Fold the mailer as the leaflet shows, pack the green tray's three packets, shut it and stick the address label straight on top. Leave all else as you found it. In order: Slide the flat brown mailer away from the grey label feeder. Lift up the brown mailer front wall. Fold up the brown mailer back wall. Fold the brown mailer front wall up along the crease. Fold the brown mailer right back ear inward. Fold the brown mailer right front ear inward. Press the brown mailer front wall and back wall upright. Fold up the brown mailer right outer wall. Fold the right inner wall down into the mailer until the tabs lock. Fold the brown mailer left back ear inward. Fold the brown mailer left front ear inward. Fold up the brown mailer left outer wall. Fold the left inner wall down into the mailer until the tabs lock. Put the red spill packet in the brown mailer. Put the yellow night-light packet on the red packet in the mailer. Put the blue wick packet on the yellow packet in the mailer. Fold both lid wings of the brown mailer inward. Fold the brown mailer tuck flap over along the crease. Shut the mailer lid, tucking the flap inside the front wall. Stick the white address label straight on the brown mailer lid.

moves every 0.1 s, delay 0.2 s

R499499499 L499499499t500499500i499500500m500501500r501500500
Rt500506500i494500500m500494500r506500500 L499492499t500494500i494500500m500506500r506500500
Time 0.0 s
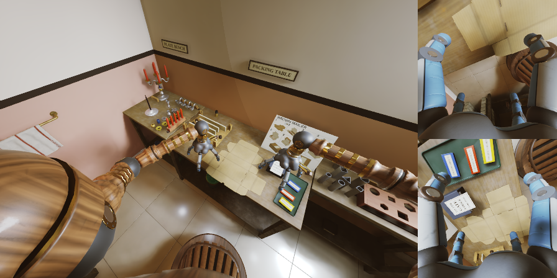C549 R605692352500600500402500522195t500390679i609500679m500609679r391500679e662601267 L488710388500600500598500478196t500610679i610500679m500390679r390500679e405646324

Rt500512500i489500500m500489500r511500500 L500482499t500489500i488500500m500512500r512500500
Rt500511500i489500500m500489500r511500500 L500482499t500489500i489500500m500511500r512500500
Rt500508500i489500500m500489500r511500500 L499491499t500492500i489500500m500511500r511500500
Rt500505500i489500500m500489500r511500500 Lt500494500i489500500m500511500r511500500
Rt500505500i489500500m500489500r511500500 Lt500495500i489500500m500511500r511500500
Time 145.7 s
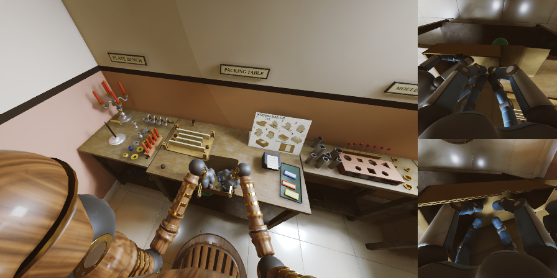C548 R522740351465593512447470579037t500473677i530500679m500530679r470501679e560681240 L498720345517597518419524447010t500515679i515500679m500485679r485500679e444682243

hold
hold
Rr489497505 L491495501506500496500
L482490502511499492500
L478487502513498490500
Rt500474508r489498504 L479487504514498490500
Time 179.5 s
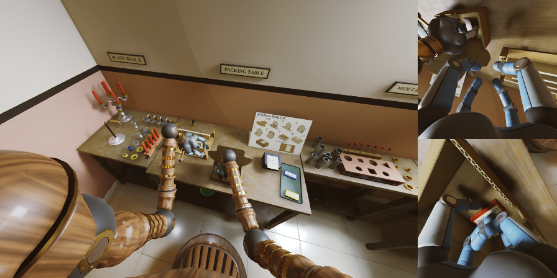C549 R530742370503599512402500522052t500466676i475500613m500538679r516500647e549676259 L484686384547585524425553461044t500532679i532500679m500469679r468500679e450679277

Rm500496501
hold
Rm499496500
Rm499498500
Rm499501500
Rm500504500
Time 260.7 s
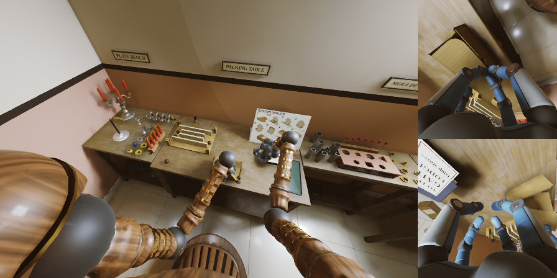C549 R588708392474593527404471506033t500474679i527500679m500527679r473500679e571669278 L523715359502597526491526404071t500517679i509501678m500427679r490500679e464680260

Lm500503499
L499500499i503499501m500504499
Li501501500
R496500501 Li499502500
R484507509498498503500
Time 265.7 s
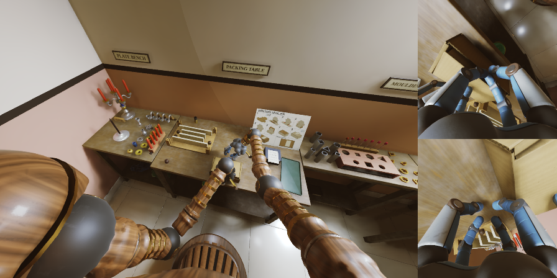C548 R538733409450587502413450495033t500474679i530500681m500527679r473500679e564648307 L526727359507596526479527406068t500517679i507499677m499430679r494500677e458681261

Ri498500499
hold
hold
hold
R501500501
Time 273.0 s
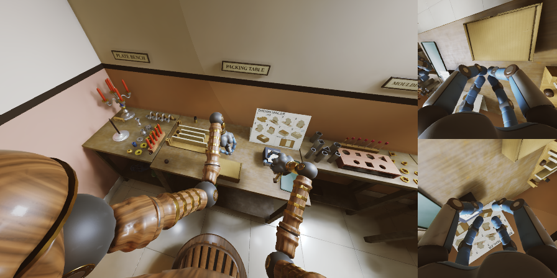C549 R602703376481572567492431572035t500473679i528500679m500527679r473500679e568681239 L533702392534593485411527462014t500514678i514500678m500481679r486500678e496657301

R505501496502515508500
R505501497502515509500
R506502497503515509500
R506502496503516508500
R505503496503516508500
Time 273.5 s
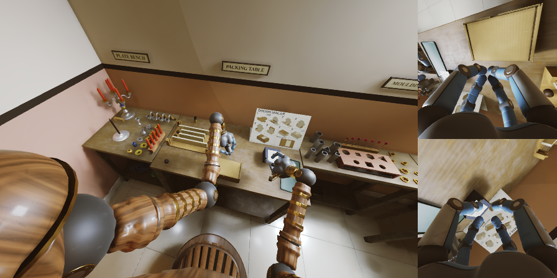C549 R606705375491567574525430567035t500473679i528500679m500527679r473500679e567682231 L533702392534593486412527462011t500515679i515500679m500485679r485500679e496657301

R505503497503515508500
R506504497503515508500
R506505497503515508500
R506506498504515508500
R506507499504516508500
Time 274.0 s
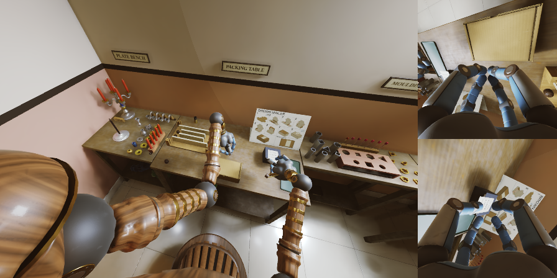C549 R610707374503563578554433552035t500473679i528500679m500527679r473500679e566682224 L533702392534593486412527462011t500515679i515500679m500485679r485500679e496657301

R506509500505515508500
R506512502507514507500
R506520506509511505500
R505526511511508502500
R505530514513505499500
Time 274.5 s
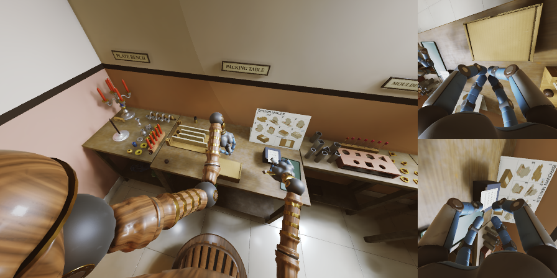C549 R614713375516556581575440527035t500473679i528500679m500527679r473500679e566682220 L533702392534593486412527462011t500515679i515500679m500485679r485500679e496657301

R503529514512501497500
R502518508507500498500
R500505501503500499500
R499499499
hold
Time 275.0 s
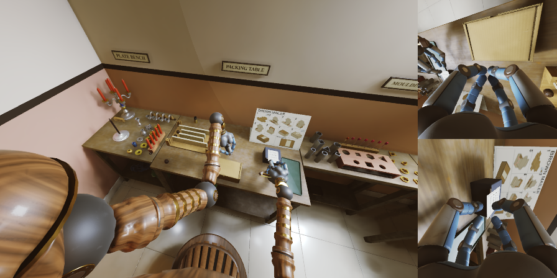C549 R617725381521541589576436512035t500473679i528500679m500527679r473500679e566682221 L533702392534593486412527462011t500515679i515500679m500485679r485500679e496657301

R499500501
R501502507
R502503513500501499500
R503503516
R503503514
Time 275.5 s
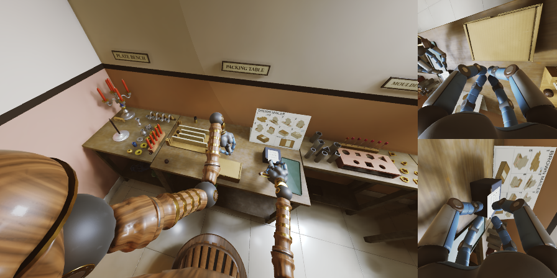C549 R618726384521540589576436511035t500473679i528500679m500527679r473500679e566682225 L533702392534593486412527462011t500515679i515500679m500485679r485500679e496657301

R501501508
hold
R499498499
hold
hold
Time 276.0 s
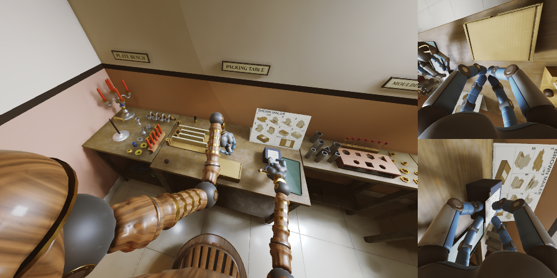C549 R619727388522540589575435511035t500473679i528500679m500527679r473500679e566682229 L533702392534593486412527462011t500515679i515500679m500485679r485500679e496657301

hold
R499499500
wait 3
Rt500505500i495500500m500496500r505500500
hold
Rt500505500i494500500m500495500r505500500
Rt500505500i494500500m500495500r505500500
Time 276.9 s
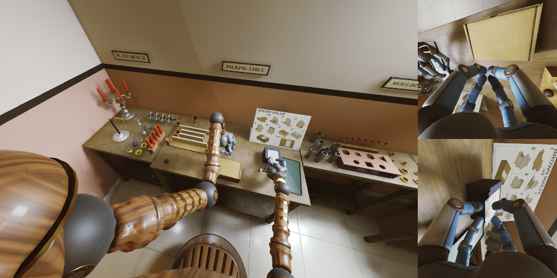C549 R619727389522540589575435511031t500475679i526500679m500526679r475500679e566682230 L533702392534593486412527462011t500515679i515500679m500485679r485500679e496657301

Rt500505500i494500500m500495500r505500500
Rt500505500i494500500m500495500r505500500
Rt500505500i494500500m500495500r506500500
Rt500505500i494500500m500495500r506500500
Rt500505500i493500500m500494500r506500500
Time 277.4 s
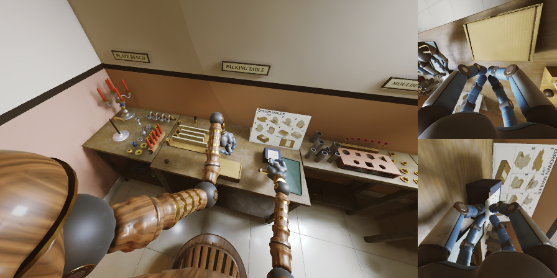C549 R619727389522540589575435511016t500483679i517500680m500519679r482500679e566682230 L533702392534593486412527462011t500515679i515500679m500485679r485500679e496657301

Rt500505500i493500499m500494500r506500499
R499499500t500500499i499500498m500494499r507500499
Rt500503498i493499496m500496497r505500497
Rt500507496i487499493m500491494r510500494
Rt500512494i482500491m500486491r515501491
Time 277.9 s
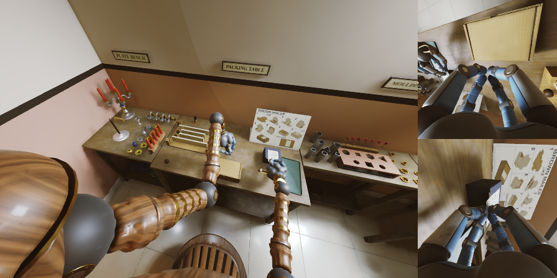C549 R619727389522540589575435511007t500487680i513500680m500513680r488499680e566682230 L533702392534593486412527462011t500515679i515500679m500485679r485500679e496657301

R499500499499500500500t500512494i482499490m500484491r515501491
Rt500511494i483498490
Rm500485491r515499491
hold
hold
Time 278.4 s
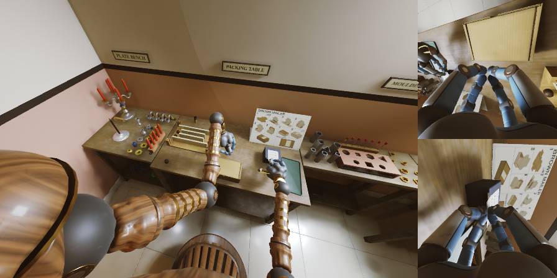C549 R618727389522540589575435511004t500489679i511501680m500513679r489500679e566682230 L533702392534593486412527462011t500515679i515500679m500485679r485500679e496657301

hold
Rr515500491
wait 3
R499499498m500485491
R499496496i484497490
R498492494
R497489492500500500500
R497484492502500499500t500508496i487498493m500488493r512499493
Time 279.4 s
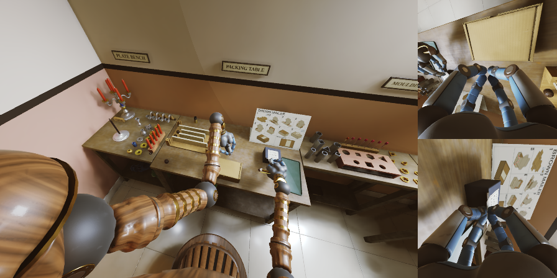C549 R618726388522541589575435511003t500490678i511501679m500512678r489501679e566682228 L533702392534593485412526462011t500515679i515500679m500485679r485500679e496657300

R497479492504500498500t500506496i489498494m500490494r510499494
R497476491506500498500
R496475491507500499500
R497481493506500499500t500508496i487499493m500489494r511499494
R498490497t500507496i489499494m500490494r510499494
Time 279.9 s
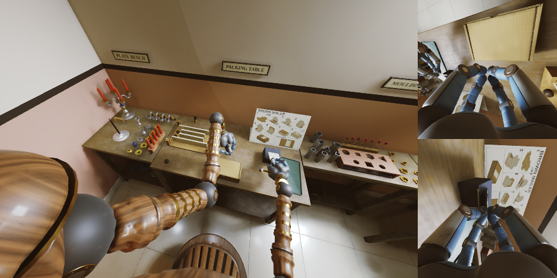C549 R617716384523535591574433507003t500489678i511500679m500512678r489500679e566682221 L533702392534593486412527462011t500515679i515500679m500485679r485500679e496657301

hold
hold
R499499499
R488496497498500500500e502500496
R468491493495500501500
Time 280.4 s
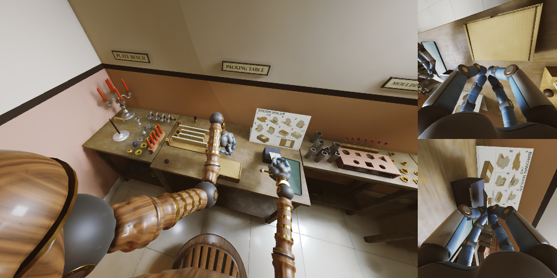C549 R617712383523531592574433505003t500489678i511500679m500512678r489500679e566682220 L533702392534593486412527462011t500515679i515500679m500485679r485500679e496657301

R454487490493500502500
R451486488492501502500t500508496i488499493m501489494r511499494 L498499499
R450486489492501502500t500509495i486499492m501487492r513499492
R450487489492500502500t500510494i485499491m501486491r514499491
R449488490493500502500
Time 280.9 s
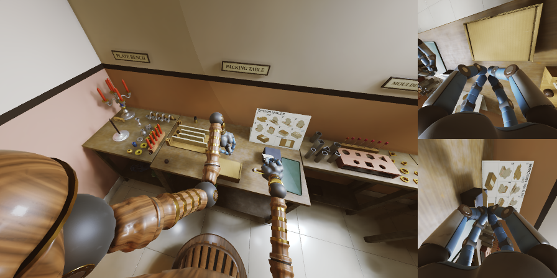C549 R597707378522542588576435511003t500489678i511500679m500512678r489500679e563681213 L533702392534593486412527462011t500515679i515500679m500485679r485500679e496657301

R448490490494500502500r514499492
R448493489
R448497488500500500500
R448502488503500499500t500508496i488499493m501488493r511499494
R448505488505500498500t500507497i490499495m501490495r509499495
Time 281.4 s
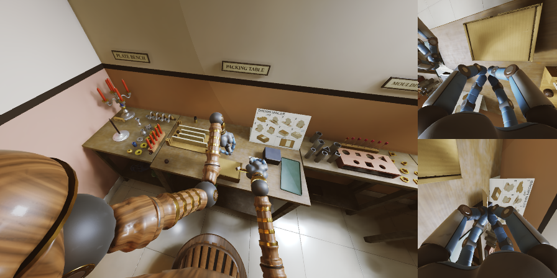C549 R570703372521551584577439517002t500489678i510500679m500511678r489500678e561681209 L533702392534593485412527462011t500515679i515500679m500485679r485500679e496657301

R448508488507500498500
R449510488509500498500m501490494
R452512489510500497500i488500493m501489494r510498495
R457514492509500497500
R468516499507500498500m500491495
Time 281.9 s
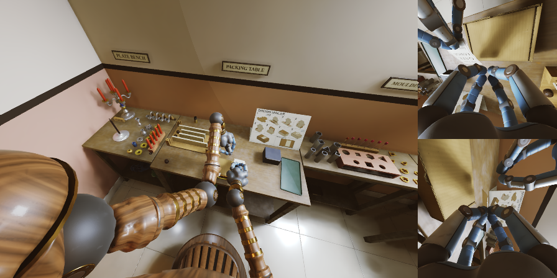C549 R542706365524539589575435509003t500489679i511500680m500511678r489500679e559680204 L533702393534593486412527462011t500515679i515500679m500485679r485500679e496657301

R486517507504500499500
R498514509
R502507505
hold
R500499499m500490494
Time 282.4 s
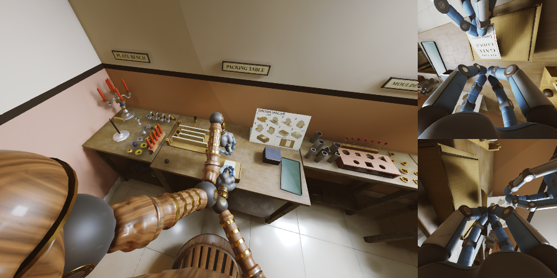C549 R532714366525531592573432503003t500489679i511500680m500512678r489500679e558681208 L533702393534593486412527462011t500515679i515500679m500485679r485500679e496657301

hold
Rr509498495
R500500499
R500504499
R499509499 L500501499
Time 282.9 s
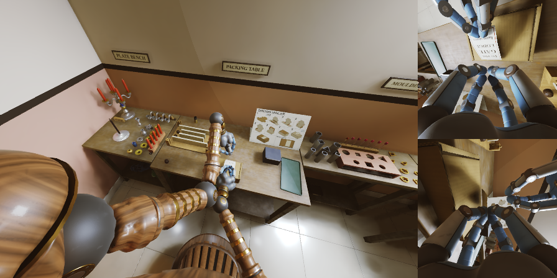C549 R532714367525531592574432503003t500489679i511500679m500512678r489500679e558681208 L533702393534593486412527462011t500515679i515500679m500485679r485500679e496657301

R499510499 L503511493
R499510499 L507524487500501499500
R499508498 L509530484
R499507497 L509530484e498507487
R499508496 L507528486500500500500e499505490
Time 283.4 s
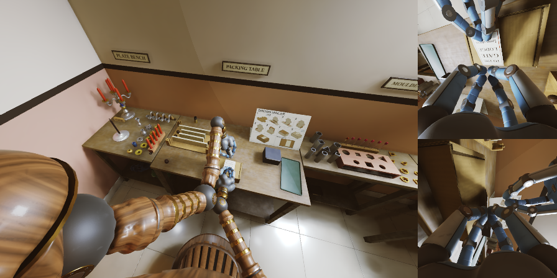C549 R532720367525531592574432503003t500489679i511500679m500512678r489500679e558681209 L536711388535593485411527462011t500515679i515500679m500485679r485500679e494660297

R499508496 L505524490
L503518495500500500500
L501514498
L499512499
L499512499t500501500
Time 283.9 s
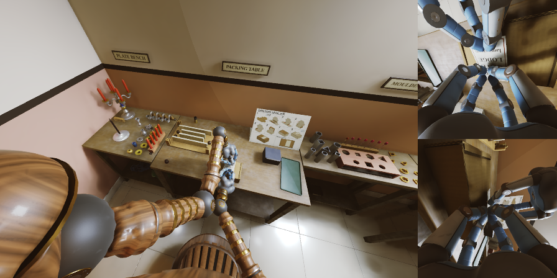C549 R532723366525531592574432503003t500489679i511501679m500512678r489500679e558681209 L539724384534593484411527462010t500514679i515500679m500485679r485500679e493663293

R499500499t500507495i487500492m500489493 L500511498
Rt500508495i486500492m500488493r511498494 Lt500506503
Rt500509494i484500490m500487492r512498492 Lt500507504r495503503
Rt500510494m500486492r513498492 L500508499t500508504r494504503
Rt500508495i487500492m500489493r510498494 Lt500512505i502500500m499498500r491504503
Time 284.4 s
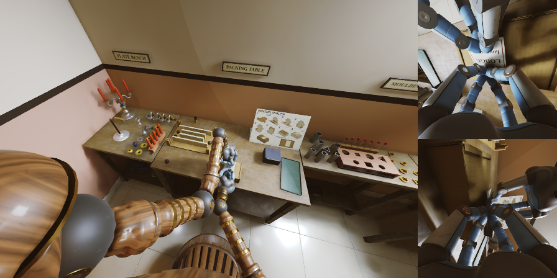C548 R532723366525531592574432503003t500489679i510501679m500511678r489500679e559681210 L539725385535593485411527462006t500510676i515500679m501485679r489498677e493663294

Rt500503498i495500497m500496497r504499498 Lt500520505i508500500m499492500r483505503
Rt500499500i501500500m500501500r499500500 Lt500526506i511500501m499489500r477505504
Rt500498500i501500500m500501500r498500500 Lt500528507i509500501r475505505
Rt500498500i502500500m500502500r497500500 Lt500528508i505500500r475503506
Rt500497500i502500499r497500500 Lt500527509r476502508
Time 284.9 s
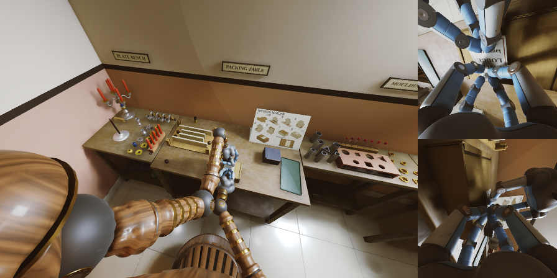C548 R531723366525531592574432503005t500488678i512501680m500513678r489500679e558681210 L540725385535592485411527463023t500518673i525500679m500475679r482501674e493663294

Rt500495501i505500500m500504500r493501501 Lt500521508m500500499r480501507
Rt500495501i505500500m500503500r492501501 Lt500506504i494500497m500506497r496499503
Rr491501501 Lt500499502i488500495m500512495r504499500
Rr490501502 Lt500497501i486500494m500513494r507499499
Ri501499500m500501501r490501503 Li491500496
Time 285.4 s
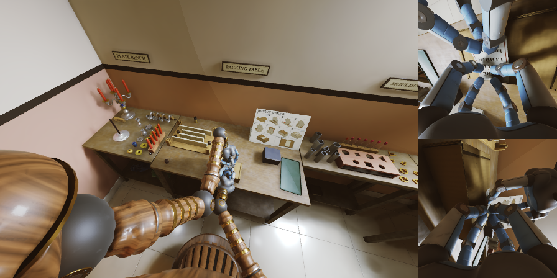C548 R532723367525531592573432503011t500486677i517501679m500517678r487499677e559681210 L539725385534593485411527462022t500520673i521500676m500479676r478499673e493663294

Rr490501504 Lr502501500
Rr490499504 Li501500500m500499500
Rr490498504 Lt500506504i503500501m500497501r497501502
Rr489498504 Lt500507505i505500502m500496502r495501503
R501501495r489497505 Lt500508505m500496502
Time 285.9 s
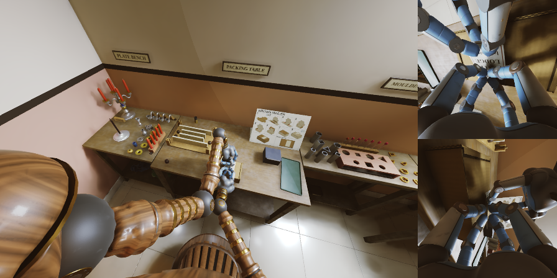C548 R531722366525531592573432503016t500482679i518500679m500518679r485502677e559681210 L539726385534593485411527462010t500515671i514500673m500486673r484499672e493663294

R500499491
R499500486r489497504 Lr495501503
R497500482 Lt500507505i499500500m500501500r496501503
R494499474r495497501e504498482 Lt500506505
R493495468r499498500
